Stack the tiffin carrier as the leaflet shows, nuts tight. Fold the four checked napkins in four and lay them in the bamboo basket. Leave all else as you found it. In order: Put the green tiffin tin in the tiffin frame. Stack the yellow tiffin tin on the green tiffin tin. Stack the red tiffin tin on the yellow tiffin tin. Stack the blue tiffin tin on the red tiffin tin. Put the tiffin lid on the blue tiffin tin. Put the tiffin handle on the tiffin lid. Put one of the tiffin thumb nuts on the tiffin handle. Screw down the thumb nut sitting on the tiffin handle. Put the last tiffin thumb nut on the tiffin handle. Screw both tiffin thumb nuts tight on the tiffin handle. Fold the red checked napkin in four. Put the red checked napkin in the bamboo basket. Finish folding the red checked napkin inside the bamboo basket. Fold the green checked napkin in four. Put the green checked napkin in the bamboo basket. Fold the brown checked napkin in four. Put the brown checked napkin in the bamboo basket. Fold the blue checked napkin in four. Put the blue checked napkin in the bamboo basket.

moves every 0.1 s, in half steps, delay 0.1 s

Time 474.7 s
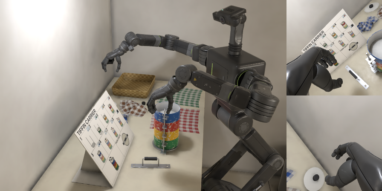C526 R451674687487599498403487478049t515516624i523580625m506582625r490540565l478539559e546643735 L519662542500600501594500465045t515483624i521423625m504423625r487423621l472421609e603626486

R478580526504488493500r500500501
R479580519502488491500e488510490
R481580513502488491500
R481582510501490493500
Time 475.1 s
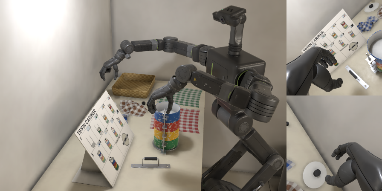C526 R447690692493600499405493470054t515512624i524582626m506582625r490540566l478539559e543646733 L519662542500600501594500465045t515483624i521423625m504423625r487423621l472421609e603626486

R482586506502490494500
R482586506502492494500
R482586503502492494500
R486574501501494496500
